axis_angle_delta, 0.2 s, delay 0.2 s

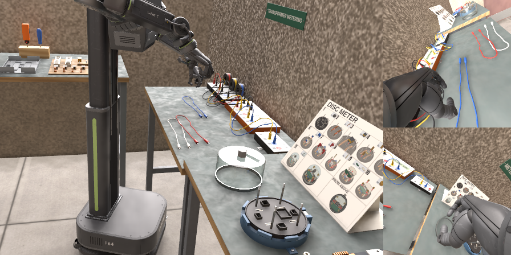R 396 -342 352, 0 0 -100, 98 17 0, 12, tips 14 22 91, 14 57 92, 5 37 62, -8 34 55, -18 33 50. L 285 356 99, -11 -17 -98, -84 54 0, 14, tips 14 -21 91, 14 -59 92, 5 -36 62, -8 -34 56, -18 -33 50. Base. Camera 539 -1632 731, -11 91 -40, 98 16 8

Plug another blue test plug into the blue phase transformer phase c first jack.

right position: 0.0 0.0 0.0; rotation: 0.74 0.67 0.07 0.1; gripper: 1.2; thumb: 0.0 -0.1 0.0; index: 0.1 0.0 0.0; middle: 0.0 0.0 0.0; ring: 0.0 0.0 0.0; little: 0.0 0.0 0.0
left position: 3.0 -5.2 -1.3; rotation: -0.31 0.12 0.94 20.5; gripper: 1.1; thumb: 0.0 0.0 0.0; index: 0.1 0.3 -0.1; middle: 0.0 0.0 -0.1; ring: 0.0 0.0 -0.1; little: 0.1 0.0 -0.1
base: 0.0 0.0 0.0
